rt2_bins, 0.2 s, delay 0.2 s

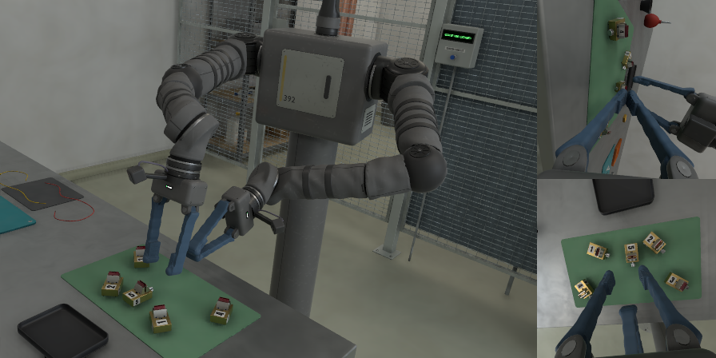R 731 6 924, 28 0 -96, -19 -98 -5, 48. L 662 28 919, 94 -13 -32, 32 -5 95, 0. Camera 1387 500 1418, -85 -39 -36, -45 89 11

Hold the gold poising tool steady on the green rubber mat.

0 129 128 127 128 128 128 157 128 128 127 128 128 128 255
